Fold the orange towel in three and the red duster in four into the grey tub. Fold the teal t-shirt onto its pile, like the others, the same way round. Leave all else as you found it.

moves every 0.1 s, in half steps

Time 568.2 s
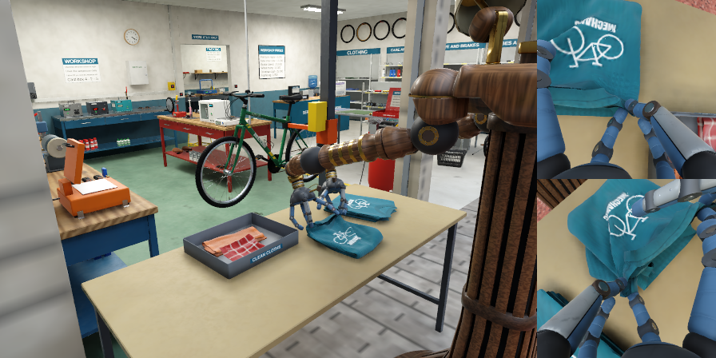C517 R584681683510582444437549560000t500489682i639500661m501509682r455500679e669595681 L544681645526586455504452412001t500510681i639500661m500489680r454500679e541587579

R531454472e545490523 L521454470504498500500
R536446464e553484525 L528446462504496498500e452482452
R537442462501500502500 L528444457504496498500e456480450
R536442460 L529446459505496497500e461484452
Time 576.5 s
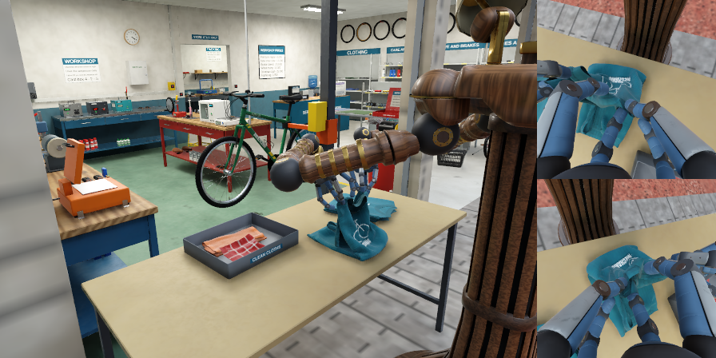C517 R604642641493581442406514531000t500489682i555500679m500509682r455500679e712597687 L572642614547587485519474405001t500509681i555500679m500489681r455500679e512584524

R476534528500500500500 L474532528497504504500e507500537
R477534527 L476532528497504504500e510504538
R477532527 L476534528497504504500e510502538
R478532528501502497500 L477534525497504504500
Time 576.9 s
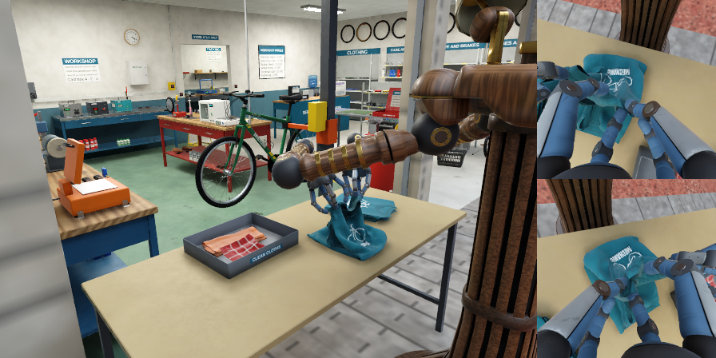C517 R598650647493581442406514531000t500489682i555500679m500509682r455500679e707599687 L566650621544588481516471406001t500509681i555500679m500489681r455500679e514584532

R481532529501506493500 L477530525495504504500
R485532532503510487500 L477530525495506507500
R489530537502512486500 L477530527495506507500
R493530539501514484500e469486504 L477530527494506505500
